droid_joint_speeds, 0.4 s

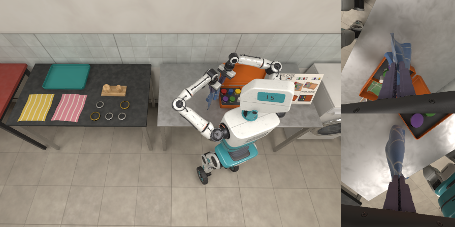R joints 117 21 -93 84 125 -88 -46, 436 -11 331, -9 26 -96, -93 -36 -1, 2. L joints 115 35 -84 106 114 -87 6, 410 62 331, 10 -26 -96, 93 36 0, 8. Torso joints 387. Base. Camera -288 673 1530, 45 -17 -87, -36 -93 -1

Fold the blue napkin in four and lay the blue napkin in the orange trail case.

[0.23, 0.10, 0.01, 0.03, 0.12, -0.06, 0.43, 1.00, 0.07, -0.11, 0.14, -0.36, 0.21, -0.26, -0.56, 0.97, -0.002, 0.000, 0.000, 0.000]
